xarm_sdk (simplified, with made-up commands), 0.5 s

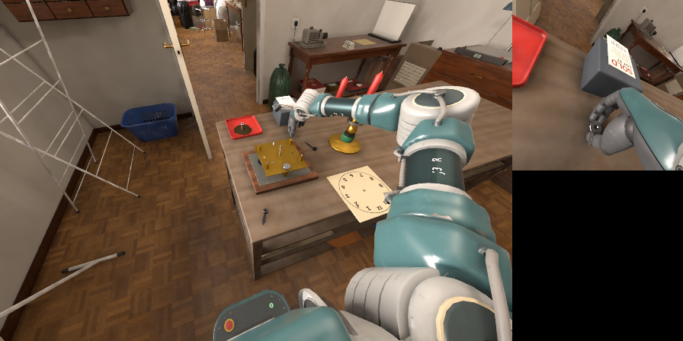R 671 -403 865, 0 1 -100, 91 -42 0, 18, tips 15 30 124, 24 61 125, 6 64 125, -10 40 65, -21 39 59. Base. Head -20 50. Camera 126 -31 1356, 60 -22 -77, -34 -94 0
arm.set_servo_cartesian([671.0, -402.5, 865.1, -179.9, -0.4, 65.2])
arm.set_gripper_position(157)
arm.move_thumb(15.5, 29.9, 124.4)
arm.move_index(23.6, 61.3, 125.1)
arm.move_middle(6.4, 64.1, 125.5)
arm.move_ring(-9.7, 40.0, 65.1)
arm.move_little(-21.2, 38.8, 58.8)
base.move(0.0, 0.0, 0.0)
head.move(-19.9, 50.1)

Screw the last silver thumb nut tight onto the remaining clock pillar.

arm.set_servo_cartesian([671.3, -403.2, 868.0, -179.9, -0.4, 65.2])
arm.set_gripper_position(25)
arm.move_thumb(15.5, 38.9, 122.4)
arm.move_index(22.6, 57.3, 124.2)
arm.move_middle(6.4, 59.1, 123.5)
arm.move_ring(-9.6, 40.0, 59.1)
arm.move_little(-20.2, 39.8, 54.0)
base.move(-0.1, 0.0, 0.0)
